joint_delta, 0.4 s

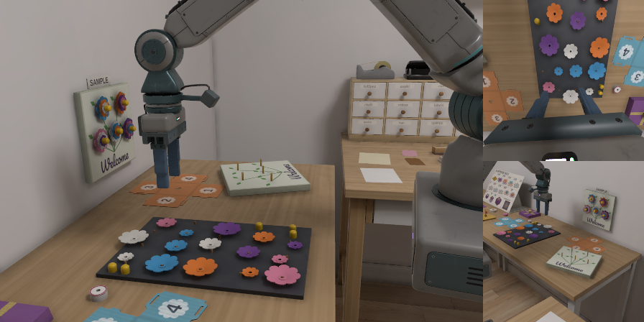R joints -24 38 -6 86 4 55 3, 600 199 938, 1 0 -100, -24 97 0, 59. Torso joints 501. Base. Camera 199 814 1175, 37 -89 -28, -93 -38 -2

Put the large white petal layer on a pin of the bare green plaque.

R496643499348512507545500 B500500500
